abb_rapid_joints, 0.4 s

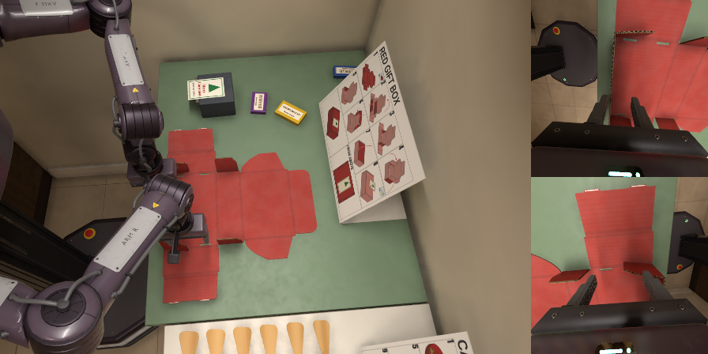R joints 81 23 -110 89 -67 -7 66, 450 -86 78, -2 0 -100, -100 0 2, 81. L joints 72 26 -94 103 -78 -19 75, 390 39 115, 1 -7 -100, 100 0 1, 40. Torso joints 827. Base. Camera 625 -417 1055, 4 45 -89, 100 -9 0
T_ROB_R: MoveAbsJ [81.1,23.3,-109.8,89.1,-66.9,-6.8,65.9], vmax, fine, tool0;
T_ROB_R: g_MoveTo 80.5;
T_ROB_L: MoveAbsJ [71.6,25.9,-93.7,103.2,-77.7,-18.7,75.1], vmax, fine, tool0;
T_ROB_L: g_MoveTo 39.7;
Set_torso [827.0];
Set_base [0.0,0.0,0.0];

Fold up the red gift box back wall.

T_ROB_R: MoveAbsJ [80.8,23.5,-110.2,89.5,-66.0,-8.3,66.1], vmax, fine, tool0;
T_ROB_R: g_MoveTo 80.1;
T_ROB_L: MoveAbsJ [75.1,23.0,-104.5,103.0,-72.9,-18.4,79.0], vmax, fine, tool0;
T_ROB_L: g_MoveTo 39.9;
Set_torso [825.8];
Set_base [-0.1,0.1,0.0];
